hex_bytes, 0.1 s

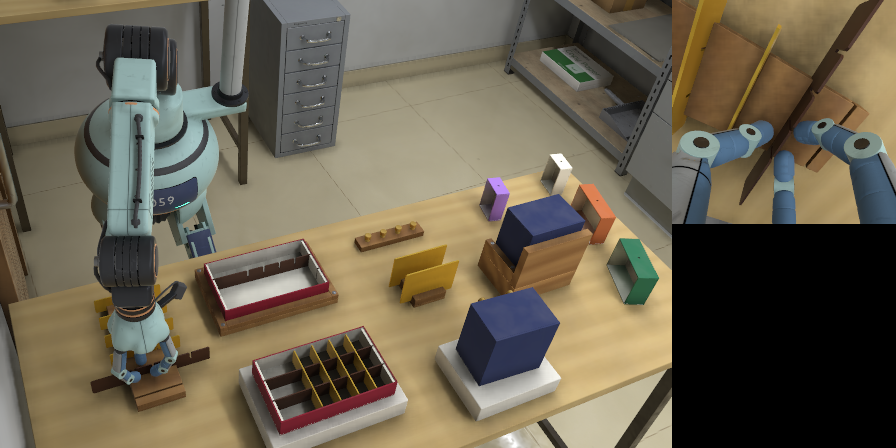R -221 1029 727, 0 100 -1, 42 -1 -91, 21, tips 0 -19 146, 15 9 146, -16 9 146. Camera 1067, 7 68 73, 100 -10 0

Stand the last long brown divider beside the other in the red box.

7FC801807800800800DB2800800800800800800800800800
